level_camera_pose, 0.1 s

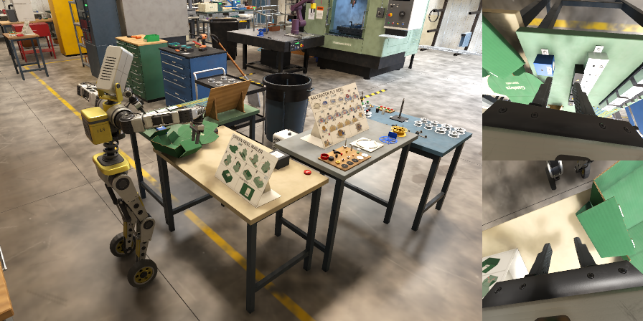R -302 944 1990, -17 98 -12, -55 0 84, 44. L -731 918 2403, 41 89 23, -49 0 87, 40. Base. Camera 1120, 0 48 88, 100 0 0
R424736747483598488445500584044 L317729851541589523451500587040 B500500500

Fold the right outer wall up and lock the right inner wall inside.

R424736748 L330725841538590520467493594040
